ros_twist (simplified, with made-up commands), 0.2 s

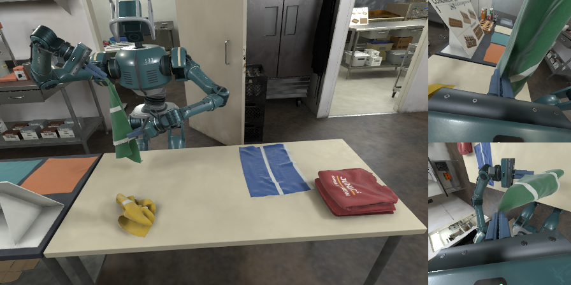R 465 -45 1271, -18 68 -71, 19 -68 -71, 2. L 505 15 1025, -1 -94 -34, -100 1 0, 2. Base. Camera 1399 361 1524, -85 1 -53, 4 100 -5

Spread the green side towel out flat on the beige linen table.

right_twist: {linear: {x: 0.000, y: 0.000, z: 0.000}, angular: {x: 0.00, y: 0.00, z: 0.00}}
right_gripper: {position: 0.004}
left_twist: {linear: {x: 0.000, y: 0.000, z: 0.000}, angular: {x: 0.00, y: 0.00, z: 0.00}}
left_gripper: {position: 0.000}
cmd_vel: {linear: {x: -0.088, y: 0.145}, angular: {z: 0.00}}
